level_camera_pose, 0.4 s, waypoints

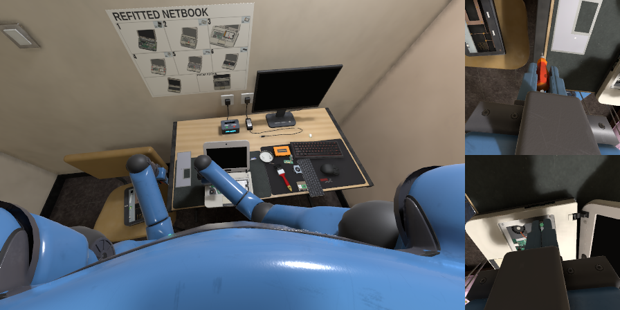R -124 816 296, 0 100 0, -8 0 100, 6. L -342 734 273, -1 100 9, 100 0 6, 20. Base. Head -5 60. Camera 1614, 0 87 50, 100 0 0
R469704324500600500492500600006 L415684318499600509600500506020 B500500500 E500500

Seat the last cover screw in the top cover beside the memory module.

R507700329479598494472500596006 L415684318499600509600500506000
